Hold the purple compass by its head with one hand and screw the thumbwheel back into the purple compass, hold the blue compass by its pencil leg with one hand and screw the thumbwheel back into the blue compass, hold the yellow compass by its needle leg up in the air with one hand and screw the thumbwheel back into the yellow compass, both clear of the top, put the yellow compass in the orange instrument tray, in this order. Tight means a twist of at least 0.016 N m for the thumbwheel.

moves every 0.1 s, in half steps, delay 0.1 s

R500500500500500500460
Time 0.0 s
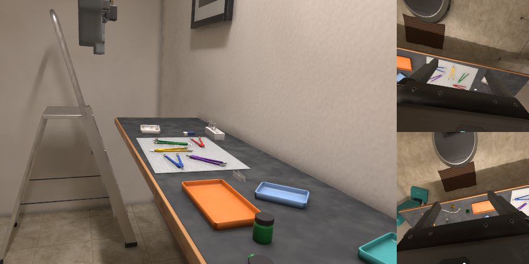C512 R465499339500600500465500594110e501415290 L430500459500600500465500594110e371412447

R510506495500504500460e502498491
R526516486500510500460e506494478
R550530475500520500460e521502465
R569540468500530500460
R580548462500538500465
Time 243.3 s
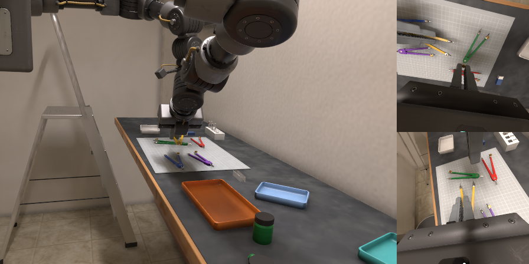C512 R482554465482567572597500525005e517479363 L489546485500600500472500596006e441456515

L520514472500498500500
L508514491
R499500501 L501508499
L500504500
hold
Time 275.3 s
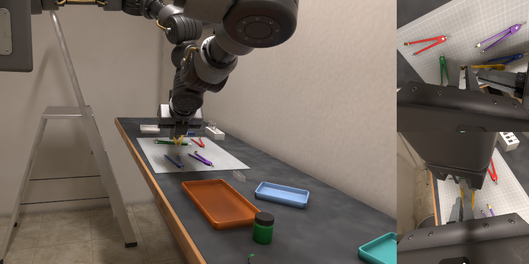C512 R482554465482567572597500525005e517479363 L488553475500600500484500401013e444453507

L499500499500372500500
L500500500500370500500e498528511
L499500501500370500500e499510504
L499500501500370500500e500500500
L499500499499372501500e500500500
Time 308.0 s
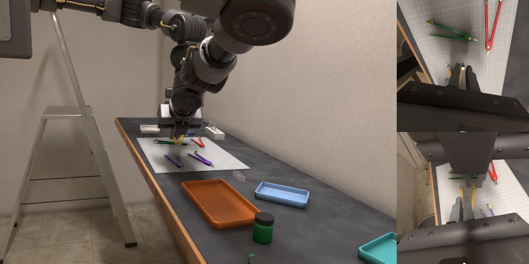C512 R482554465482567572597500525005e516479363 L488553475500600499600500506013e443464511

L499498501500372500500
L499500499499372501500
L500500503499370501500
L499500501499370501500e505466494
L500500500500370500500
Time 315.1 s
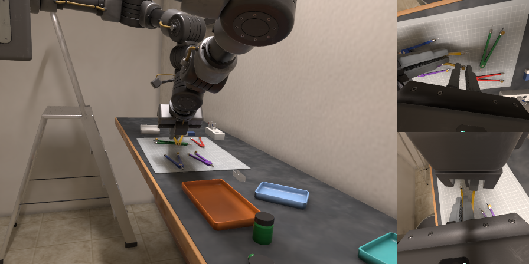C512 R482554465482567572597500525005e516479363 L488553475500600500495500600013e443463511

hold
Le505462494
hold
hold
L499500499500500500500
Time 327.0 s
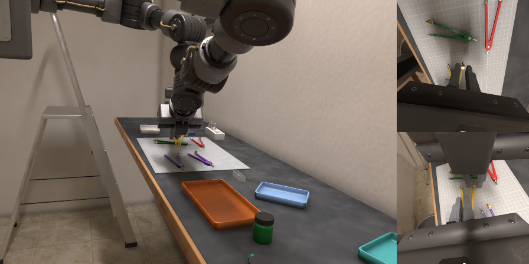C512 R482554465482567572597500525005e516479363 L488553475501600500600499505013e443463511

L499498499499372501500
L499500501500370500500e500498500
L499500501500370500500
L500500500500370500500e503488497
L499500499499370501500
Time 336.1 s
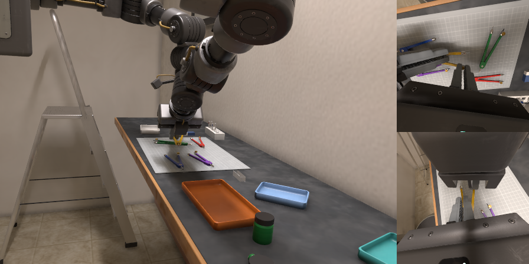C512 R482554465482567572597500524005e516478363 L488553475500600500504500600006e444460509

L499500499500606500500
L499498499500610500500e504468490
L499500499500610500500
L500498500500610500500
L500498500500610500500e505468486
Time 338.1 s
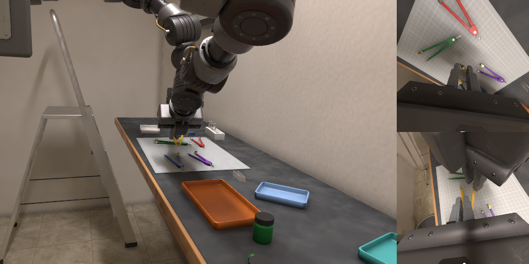C512 R481554465482567572597500525005e516479363 L488554475500600500573500431013e446447504

hold
L500490500
L500476500
L488464511500498500500
L469462531500494500500
R504500487 L449468554500490500500
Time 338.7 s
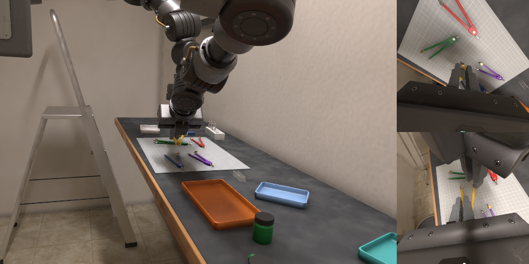C512 R482554465482567572597500525005e516479363 L487550475500600500573500432013e445444505

R509500465500498500500 L432472573500488500500
R518500435500496500500 L421476582500484500500
R526498405500492500500 L417476584500482500500e431468589
R532498386500490500500 L417476584500482500500
R536500379499488501500e488472387 L417476584500480500500e418484588
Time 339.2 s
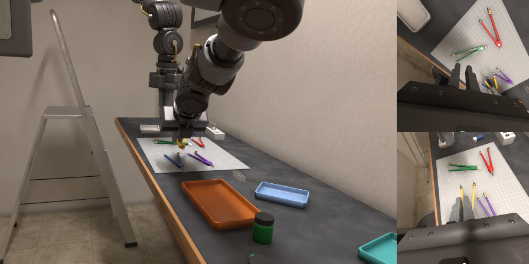C512 R485554453480567572596499527005e517477351 L470543493501600500580499441013e432436525

R534500381499488501500e483470393 L418476585499480501500e409498590
R533500382500488500500e476470398 L417478587500480503500
R533500382500488500500 L416478588500482503500
R534500381500488500500 L417476584500482500500e391506571
R534502381499488501500 L422476581500484500500e387514563
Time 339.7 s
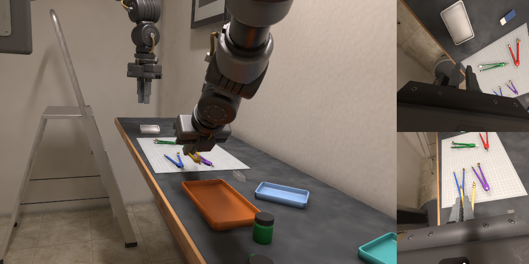C512 R494554424473567569593500536005e512470323 L450537514500600499589499455013e409433545

R536500382500488500500 L426480576501486501500
R533500388500488500500e461490427 L438482566501488501500
R531500396500490500500e464490441 L450486552
R525500418 L468490533499496501500
R519500442499496501500
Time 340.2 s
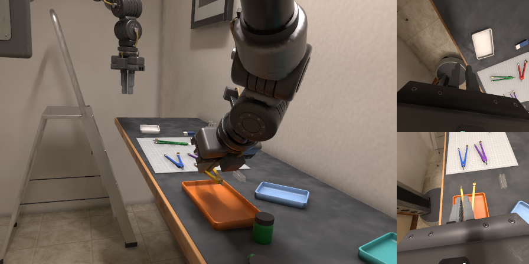C512 R503554395467567567589500545005e502466304 L433532531501600500594499465013e384434557

R511502467 L496502504
R506500484
R503500494
hold
hold
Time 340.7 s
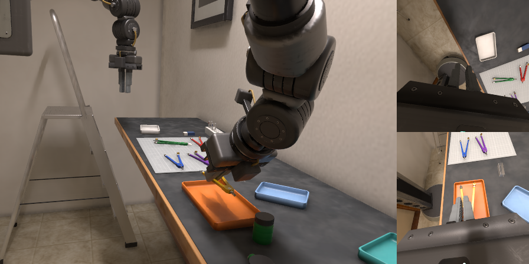C512 R506554386465567566588501547005e500465300 L431531533500600499594500466013e382434557

hold
hold
R501510501
R501520501
R501530501
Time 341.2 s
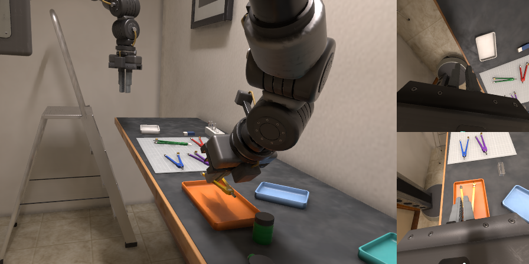C512 R506555386465567565588500547005e500465300 L431531533500600499594500466013e382434557

R501534501501500499500
R500532500
R500528500
R500522500
R500516500
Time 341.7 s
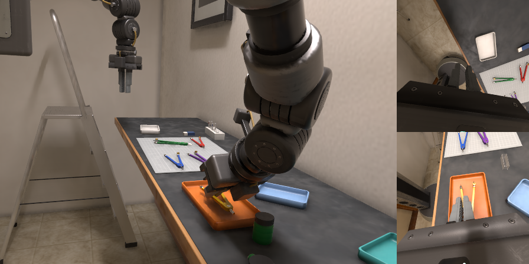C512 R506563387465567566588500547005e502469303 L431531533500600499594500466013e382434557

hold
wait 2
R500500500500500500510
R500500500500500500508
hold
hold
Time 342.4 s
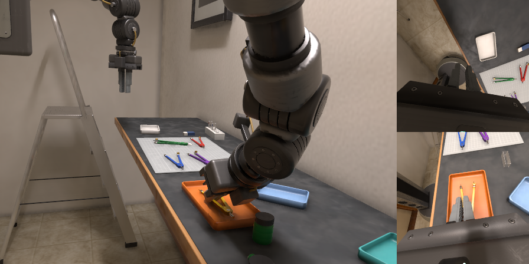C512 R506564387465567566588500547010e502470304 L431531533500600499594500466013e382434557

hold
hold
R500492500
R500478500
R501456499
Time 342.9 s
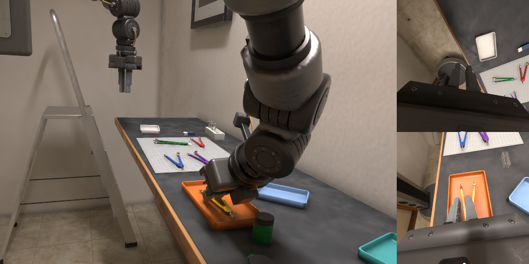C512 R506563387465567566588500547013e502470304 L431531533500600499594500466013e382434557

R501436496
R502420491
R506410487
R506414487
R505428488
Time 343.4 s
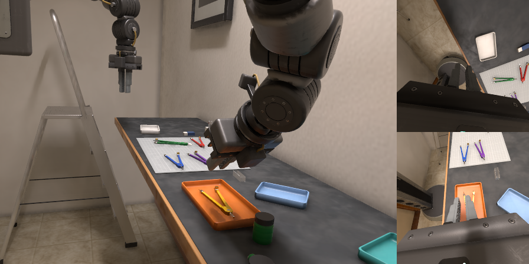C512 R507545385466567566589499547013e498463297 L431531533500600499594500466013e382434557

R504452493
R501478496
hold
hold
hold
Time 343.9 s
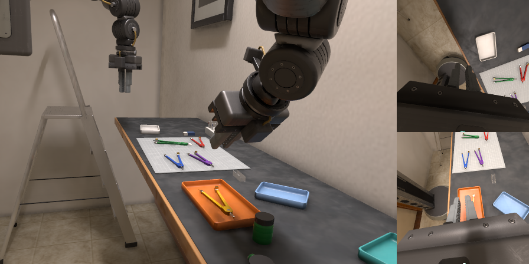C512 R508537383465567566588500547013e495460293 L431531533500600499594500466013e382434557

hold
hold
hold
hold
hold
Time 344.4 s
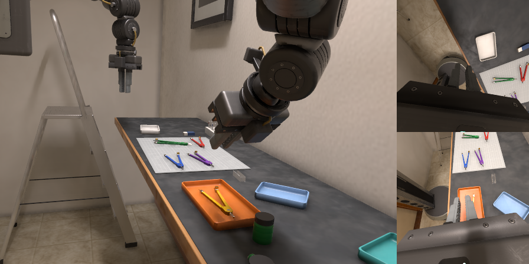C512 R508537383465567566588500547013e495460293 L431531533500600499594500466013e382434557

done
